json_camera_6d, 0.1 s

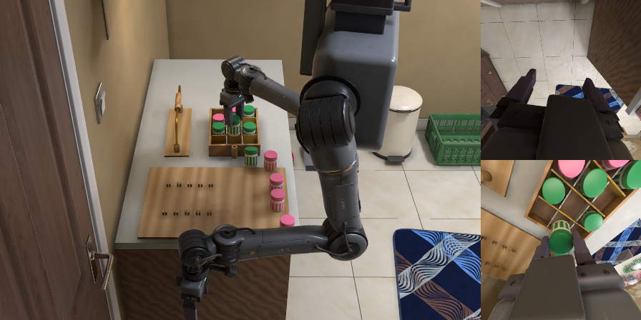R -23 -145 2229, -1 79 62, 69 -45 57, 45. L -111 371 1600, -1 79 62, 21 -60 77, 94. Base. Camera 2253, 1 -79 -62
{"right": {"position": [-0.023, -0.145, 2.229], "rotation": [-0.727, -0.429, 0.537, 0.687, -0.445, 0.574], "gripper": 0.045}, "left": {"position": [-0.111, 0.371, 1.600], "rotation": [-0.978, -0.134, 0.161, 0.210, -0.604, 0.769], "gripper": 0.094}, "base": [0.000, 0.000, 0.000]}

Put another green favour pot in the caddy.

{"right": {"position": [-0.022, -0.126, 2.242], "rotation": [-0.727, -0.429, 0.537, 0.687, -0.445, 0.575], "gripper": 0.041}, "left": {"position": [-0.110, 0.371, 1.600], "rotation": [-0.978, -0.134, 0.161, 0.210, -0.604, 0.769], "gripper": 0.094}, "base": [0.000, 0.000, 0.000]}
